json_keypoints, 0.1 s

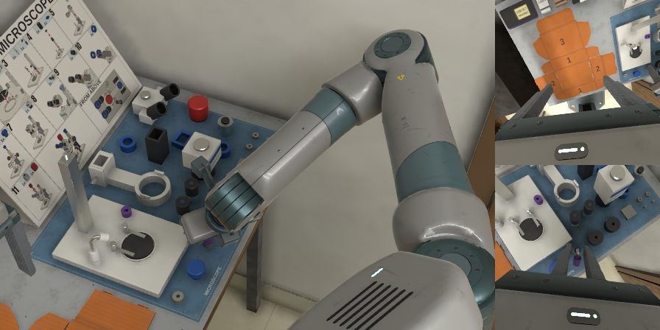R 518 -358 840, 39 -22 -90, -52 -85 -1, 30. L 589 32 1092, 0 0 -100, 0 -100 0, 128. Base. Camera 31 258 1969, 35 -54 -77, -84 -55 0
{"right": {"points": [471.4, -330.9, 947.2, 530.8, -336.4, 840.1, 504.5, -379.4, 839.5]}, "left": {"points": [588.9, 31.6, 1212.0, 588.7, -42.1, 1091.8, 588.7, 105.9, 1092.1]}, "base": [0.0, 0.0, 0.000]}

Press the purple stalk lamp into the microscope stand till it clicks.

{"right": {"points": [471.2, -331.7, 945.0, 530.6, -337.0, 837.9, 504.2, -379.9, 837.2]}, "left": {"points": [589.0, 31.6, 1212.0, 588.6, -42.2, 1091.8, 588.6, 105.8, 1092.2]}, "base": [0.0, 0.1, 0.000]}
